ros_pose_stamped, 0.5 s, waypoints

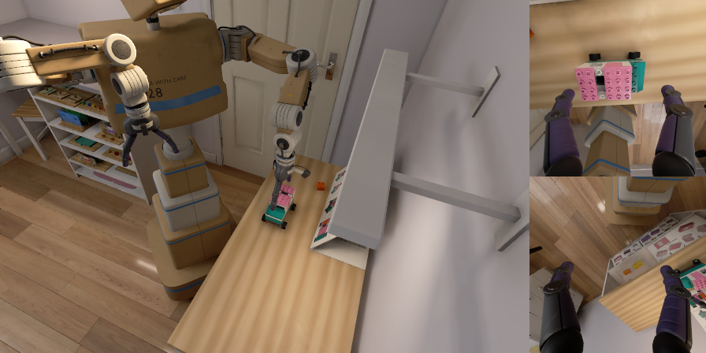R 284 -122 1081, 0 0 -100, 0 100 0, 126, tips 0 -74 146, 0 74 147. L 451 251 916, 0 1 -100, 62 -79 -1, 126, tips 0 74 146, 0 -74 147. Base. Camera 1023 -150 1660, -62 36 -70, 46 89 5
right_pose: {position: {x: 0.2836, y: -0.1223, z: 1.0807}, orientation: {x: 0.000, y: -1.000, z: 0.001, w: 0.001}}
right_gripper: {position: 0.1261}
right_thumb: {thumb_x: 0.0000, thumb_y: -0.0744, thumb_z: 0.1461}
right_index: {index_x: 0.0000, index_y: 0.0737, index_z: 0.1467}
left_pose: {position: {x: 0.4513, y: 0.2505, z: 0.9156}, orientation: {x: -0.945, y: -0.328, z: -0.001, w: 0.005}}
left_gripper: {position: 0.1261}
left_thumb: {thumb_x: 0.0000, thumb_y: 0.0742, thumb_z: 0.1463}
left_index: {index_x: 0.0000, index_y: -0.0742, index_z: 0.1466}
base: {forward: 0.0000, left: 0.0000, turn_left: 0.000}

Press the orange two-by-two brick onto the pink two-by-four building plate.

right_pose: {position: {x: 0.2836, y: -0.1227, z: 1.0807}, orientation: {x: 0.000, y: -1.000, z: 0.001, w: 0.001}}
right_index: {index_x: 0.0000, index_y: 0.0736, index_z: 0.1468}
left_pose: {position: {x: 0.4405, y: 0.2996, z: 0.9228}, orientation: {x: -0.935, y: -0.356, z: -0.002, w: 0.005}}
left_gripper: {position: 0.0938}
left_thumb: {thumb_x: 0.0000, thumb_y: 0.0566, thumb_z: 0.1461}
left_index: {index_x: 0.0000, index_y: -0.0517, index_z: 0.1465}
base: {forward: -0.0002, left: 0.0001, turn_left: 0.000}
